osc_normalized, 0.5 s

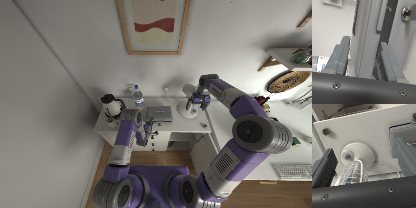R 457 -254 1180, 0 0 -100, 0 100 0, 94. L 526 39 893, 92 -31 -23, -24 -1 -97, 45. Camera 46 1 1743, 62 1 -79, 1 -100 0

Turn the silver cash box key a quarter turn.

[0.000, 0.000, 0.000, 0.000, 0.000, 0.000, -1.00, -0.210, -0.245, -0.232, 0.005, -0.277, -0.073, 0.06]
